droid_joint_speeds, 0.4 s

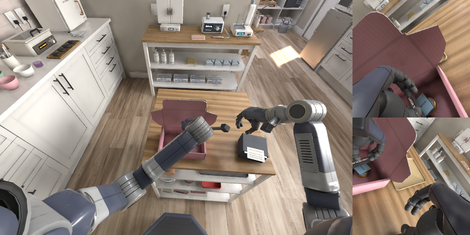R joints 61 42 -54 100 55 -87 -23, 493 -265 1003, 0 0 -100, 82 58 0, 24, tips 15 27 124, 24 66 126, 6 67 125, -10 40 66, -21 39 60. L joints -21 31 -30 86 -16 -93 54, 488 -51 934, 0 0 -100, -99 -15 0, 24, tips 15 -27 124, 23 -66 126, 7 -67 125, -10 -40 66, -22 -39 59. Torso joints 654. Base. Head 4 50. Camera 111 1 1510, 64 5 -77, 7 -100 0

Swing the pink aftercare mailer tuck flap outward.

[0.00, 0.00, 0.00, -0.01, 0.00, 0.00, 0.00, 0.75, 0.000, 0.000, 0.000, 0.000, 0.000, 0.000, 0.000, 0.000, 0.000, 0.000, 0.000, 0.000, 0.000, 0.000, 0.000, 0.00, 0.00, 0.00, -0.01, 0.00, 0.00, 0.00, 0.75, 0.000, 0.000, 0.000, 0.000, 0.000, 0.000, 0.000, 0.000, 0.000, 0.000, 0.000, 0.000, 0.000, 0.000, 0.000, 0.000, 0.005, -0.027, 0.054, 0.00, 0.00]
